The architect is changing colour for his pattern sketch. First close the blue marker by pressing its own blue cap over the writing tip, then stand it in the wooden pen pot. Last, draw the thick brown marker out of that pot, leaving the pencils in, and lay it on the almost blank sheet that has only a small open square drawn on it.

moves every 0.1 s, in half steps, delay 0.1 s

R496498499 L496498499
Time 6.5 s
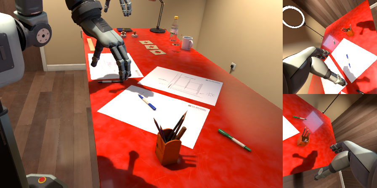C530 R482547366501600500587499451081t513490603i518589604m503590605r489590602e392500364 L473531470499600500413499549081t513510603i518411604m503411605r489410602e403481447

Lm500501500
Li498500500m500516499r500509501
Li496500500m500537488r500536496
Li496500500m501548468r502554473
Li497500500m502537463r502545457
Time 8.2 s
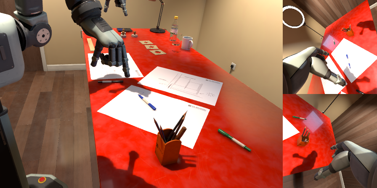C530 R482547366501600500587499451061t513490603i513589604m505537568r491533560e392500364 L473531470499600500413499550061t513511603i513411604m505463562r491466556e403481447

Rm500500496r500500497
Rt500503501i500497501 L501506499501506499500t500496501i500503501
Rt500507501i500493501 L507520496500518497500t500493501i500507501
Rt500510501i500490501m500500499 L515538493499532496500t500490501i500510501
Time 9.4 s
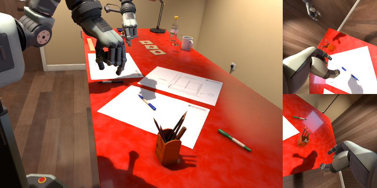C530 R482547366501600500587499451020t513517605i513562605m505537562r491533555e392500364 L489564465509599495490506599023t513485604i513437605m505463562r491466555e431491475

Ri499500500 L534572488500562492500t499499500i499503500m500500501e570568549
Rt501513497i501485497m500500499r500501499 L534572488501560490500t499501501i499498501m500500501r500500501e564574546
Rt500501500i500499500m500500501r500501500 L531570488501560490500t501480495i502518495m500500499r500500499e563582539
Rt501509498i501492498m500500499 L531568488500562492500t500499500i500501500m500500499r500500501e563594533
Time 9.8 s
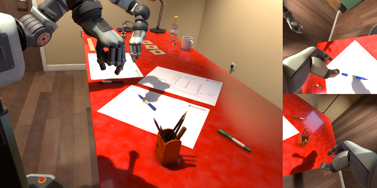C530 R482547366501600500587499451011t513522604i513555604m505537562r491534555e392500364 L496578463512599490532506595019t512483605i513440605m505463563r491466555e442503483

Rt499495501i499506501m500500501r500500501 L532568490501560493500t500493499i500505499e562604525
L532570490500560492500t499508502i498491502m500500501e558612512
L532572490500560492500t500505501e551612497
L525570491501550493500
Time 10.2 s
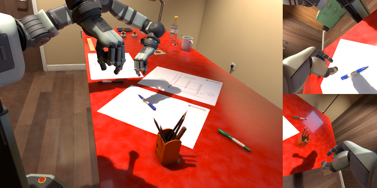C530 R482547366501600500587499451016t513520604i513559605m505537563r491534556e392500364 L505596460511598484575502566013t512479604i513443605m505463562r491466556e458530488

L515570493500534494500
L506568494499518496500i500499500
L499566496500508497500
L497556497
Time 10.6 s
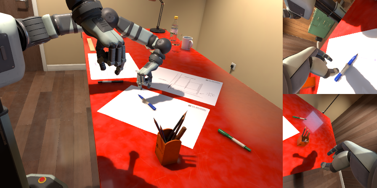C530 R482547366501600500587499451017t512519604i513559605m505537563r491534556e392499364 L508612459510598482586500552016t513481605i513441605m505463563r491466556e462543484

L496542499
L496524499
hold
hold
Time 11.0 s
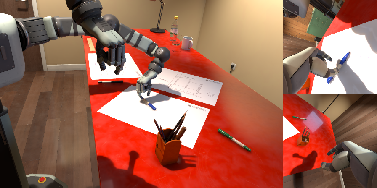C530 R482547366501600500587499451017t512519604i513559605m505537563r491534556e392499364 L508619460510598482586500552017t513481605i513441605m505463563r491466556e463547483

hold
hold
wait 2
R493500499 L491496497
hold
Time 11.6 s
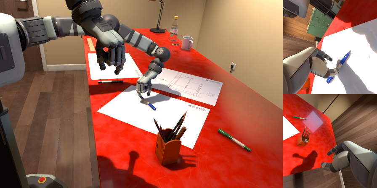C530 R482547366501600500587499451017t512519604i513559605m505537563r491534556e392499364 L508618459511598482586500552017t513481605i513441605m505463563r491466556e463547483

L491496497
hold
R496498499
Lt500499500
L497500500t500496500i500502500
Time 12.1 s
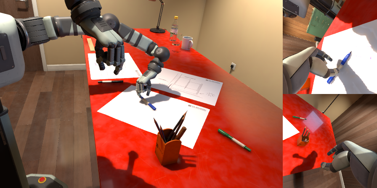C530 R482547365501600500587499451017t512519604i513559605m505537563r491534556e392499364 L507618459511598482586500552017t513481605i513441605m505463563r491466556e463546483

L500502503t500499500i500499500
L501504504i500501500
L501506504t500499500
L499508504t500496499i500503499
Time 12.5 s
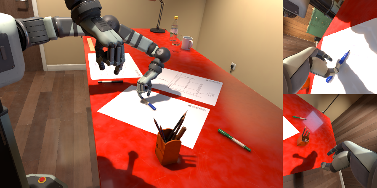C530 R482547366501600500587499451017t512519604i513559605m505537563r491534556e392499364 L509620460511598482586500552015t513480605i513441605m505463563r491466556e463549483

L496508501t501486496i501512497m500500498r500500498
L496508499t500501500i500501500m500500499r501500500
L496508499t501493498i501506499m500500499r500500499
L496508499t499507502i499495502m500500501r500500501
